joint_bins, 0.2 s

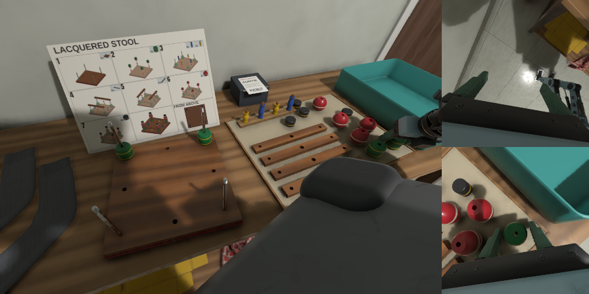R joints 124 134 -105 110 -113 54 33, 197 -735 33, 33 -38 -87, -76 -65 0, 56. L joints -17 72 70 118 89 -115 12, 303 547 156, 0 0 -100, 0 -100 0, 110. Torso joints 363. Base. Head -39 47. Camera 191 -50 464, 53 -43 -73, -63 -78 0

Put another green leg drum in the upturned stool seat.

129 128 127 128 128 128 128 131 128 128 128 128 128 128 128 255 128 128 128 128 128 128
